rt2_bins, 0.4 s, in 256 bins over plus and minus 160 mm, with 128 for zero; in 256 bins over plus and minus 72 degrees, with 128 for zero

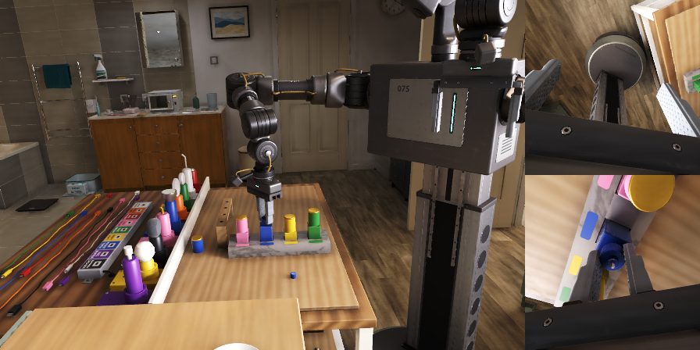R 453 -300 114, 1 0 -100, -5 -100 0, 26. L 380 220 432, 0 0 -100, 23 -97 0, 110. Base. Camera 1113 508 580, -60 -74 -30, -77 64 -5

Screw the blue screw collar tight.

0 128 128 128 128 128 161 160 128 128 128 128 128 128 0 128 128 128
